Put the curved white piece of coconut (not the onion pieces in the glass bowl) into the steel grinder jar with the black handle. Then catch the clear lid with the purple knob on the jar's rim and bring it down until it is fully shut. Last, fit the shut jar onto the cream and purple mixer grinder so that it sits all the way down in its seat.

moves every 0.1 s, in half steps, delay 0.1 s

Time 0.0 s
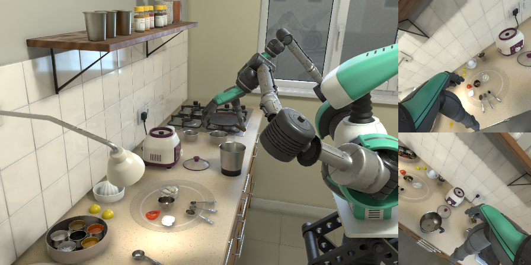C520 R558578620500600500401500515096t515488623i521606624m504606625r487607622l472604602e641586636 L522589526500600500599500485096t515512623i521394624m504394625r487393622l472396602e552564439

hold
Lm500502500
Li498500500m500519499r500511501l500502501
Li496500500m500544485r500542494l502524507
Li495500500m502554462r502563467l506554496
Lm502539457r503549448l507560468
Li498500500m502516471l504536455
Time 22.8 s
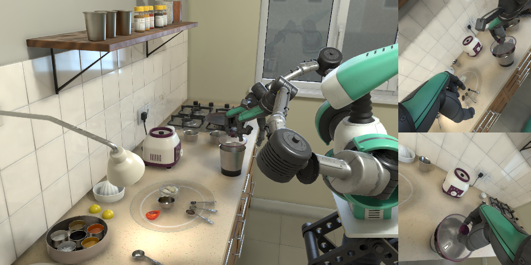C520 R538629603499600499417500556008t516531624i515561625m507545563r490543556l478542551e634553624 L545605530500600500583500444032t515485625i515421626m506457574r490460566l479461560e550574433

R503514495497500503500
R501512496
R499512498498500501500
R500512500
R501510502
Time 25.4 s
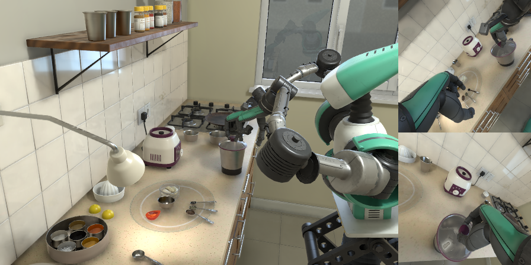C520 R538633603497600496417500556008t516531624i515561625m507545563r490543556l478542551e633555625 L545605530500600500583500444032t515485625i515421626m506457574r490460566l479461560e550574433

hold
R500496500500494500500
R497496499502484499500
R494496500502474499500
R492496503500468500500
R492496503500464500500
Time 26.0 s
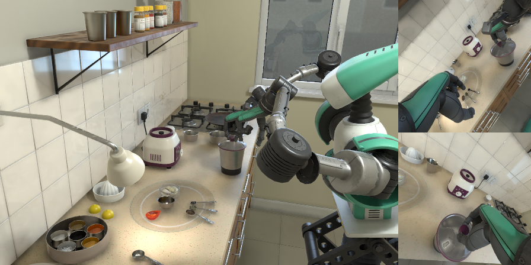C520 R537633603498600497411500546008t516531624i515561625m507545563r490543556l478542551e635557626 L545605530500600500583500444032t515485625i515421626m506457574r490460566l479461560e550574433

R492496501500464500500e511518509
R492492501500464500500e509518510
R494492500500464500500e508524512
R494494500500464500500e503530514
R494498500500464500500
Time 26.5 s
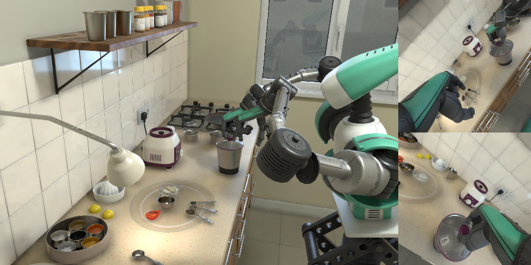C520 R535632603499600496401500514008t516531624i515561625m507545563r490543556l478542551e638563630 L545604530500600500583500444032t515485625i515421626m506457574r490460566l479461560e550574433

R492496501501464502500
R492496501501464502500
R494496500500464500500
R494496502502464499500
R494496502500462500500
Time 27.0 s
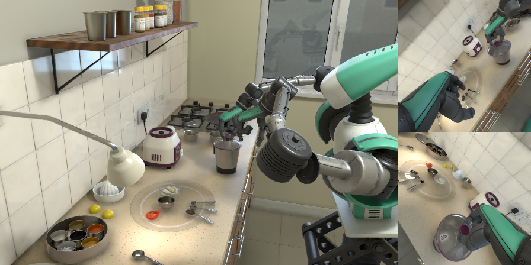C520 R533632604500600495402499481008t516531624i515561625m507545563r490543556l478542551e637574634 L545605530500600500583500444032t515485625i515421626m506457574r490460566l479461560e550574433

R492496501500462500500
R492496501500464500500
R492494501501464502500
R494494500501464502500
R494496500500466500500
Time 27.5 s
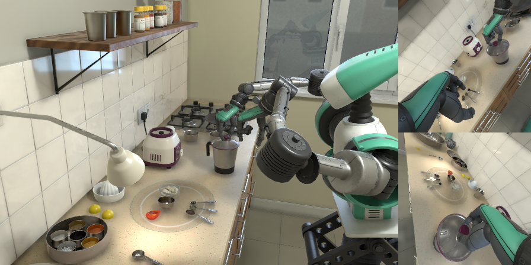C520 R530632604502600496414500449008t516531624i515561625m507545563r490543556l478542551e631577635 L545605530500600500583500444032t515485625i515421626m506457574r490460566l479461560e550574433

R494498502500472500500
R496498501501478502500
R498500501
R499504498
R501504497
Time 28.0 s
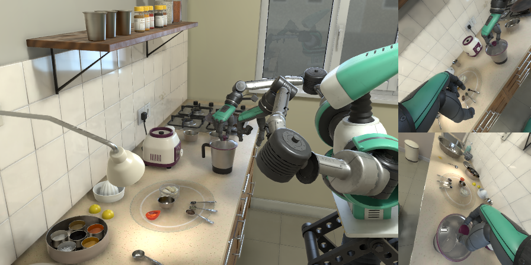C520 R529633605502600497428499431008t516531624i515561625m507545563r490543556l478542551e626576634 L545605530500600500583500444032t515485625i515421626m506457574r490460566l479461560e550574433

R502502499
R502500499
hold
hold
hold
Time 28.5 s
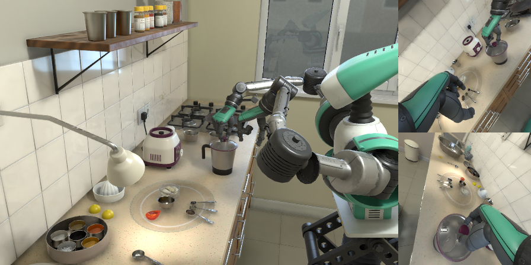C520 R529634605502600497428499431008t516531624i515561625m507545563r490543556l478542551e626576634 L545605530500600500583500444032t515485625i515421626m506457574r490460566l479461560e550574433

R500504500t501519494i503481493
Rt500501500i500499500
Rt500499500i500501500
Rt500499500i500502500
Rt500499500i500502500
Rt500498500i499503500
Rt500493500i500510500m500499504r500498504l500499503
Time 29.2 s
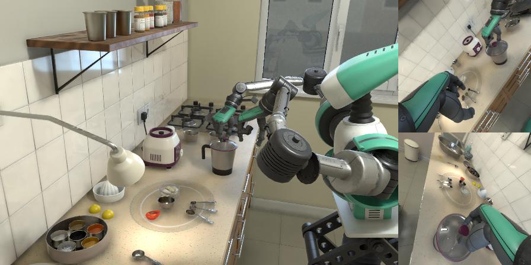C520 R529634605502600497428499431011t516528624i516563625m507545563r490543556l478542551e626576634 L545605530500600500583500444032t515485625i515421626m506457574r490460566l479461560e550574433

Rt499492500i499511500r500499504
Rt499492501i500511501m500499508r500498507l501498506
Rt499496501i500503501r500500504l501499503
R502490499t499500500i500499500m500500506r500501503l500500503
R502476499t500502500i500497500r500500502l500500502
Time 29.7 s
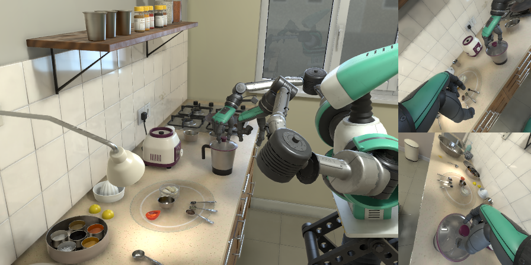C520 R529634605502600497428500431024t515520625i515574626m507543571r490541563l478540557e626576634 L545605530500600500583500444032t515485625i515421626m506457574r490460566l479461560e550574433

R503466501497500499500r500500502
R503464503496504499500
R506468506487512500500t500501500r500499501l501500501
R513474513479520501500
R516482518475524502500r500499501
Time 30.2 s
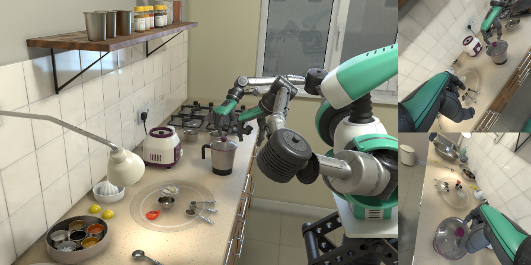C520 R530625606501599487422493438021t515522624i515572626m507543574r490541565l479540559e630579635 L545605530500600500583500444032t515485625i515421626m506457574r490460566l479461560e550574433

R519488519473524501500
R521494518473524501500
R521498518473524501500
R521504518473524501500
R523508518475524500500
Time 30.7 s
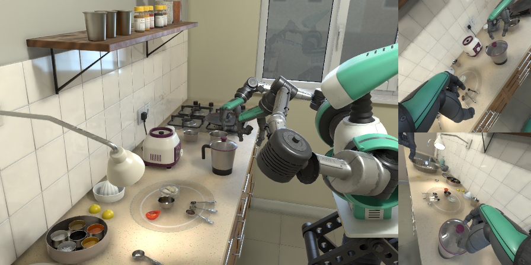C520 R535624610495594465411480458021t515522624i515572626m507543574r490540566l479540559e639598637 L545605530500600500583500444032t515485625i515421626m506457574r490460566l479461560e550574433

R523510518475526500500
R523512518475526500500
R521514518473524501500
R521514518473524501500
R521514518473524501500
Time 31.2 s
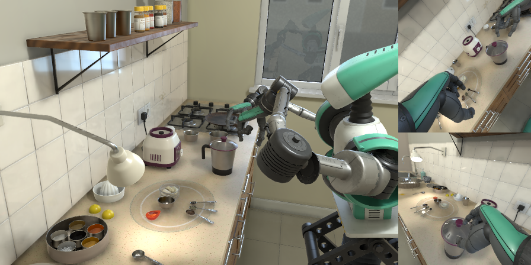C520 R540626614483582445405472487021t515522624i515572626m507543574r490540566l479540559e647623631 L545605530500600500583500444032t515485625i515421626m506457574r490460566l479461560e550574433

R522514516475524500500
R521516514475524500500
R520518515473524501500
R517522513473526501500
R516524510473524501500
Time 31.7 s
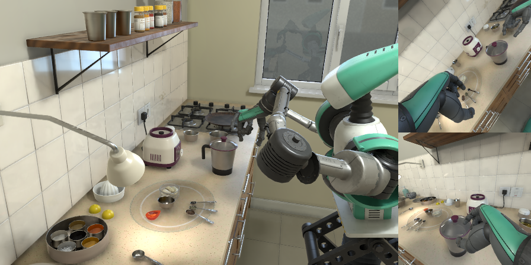C520 R545630618468566432406472517021t515522624i515572626m507543574r490540566l479540559e655636621 L545605530500600500583500444032t515485625i515421626m506457574r490460566l479461560e550574433

R514524510473524501500
R513526508473524501500
R510526505475526500500
R509526503475526500500
R508528504473524502500
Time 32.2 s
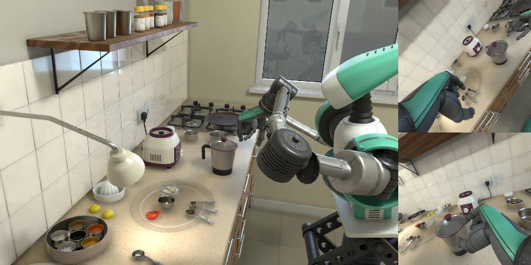C520 R548636620450548427413479545021t515522624i515572626m507543574r490540566l479540559e664645609 L545605530500600500583500444032t515485625i515421626m506457574r490460566l479461560e550574433

R505530503473524502500e526516458
R504530501473524501500
R504528499473524501500
R503528497475526500500
R501528496475524500500
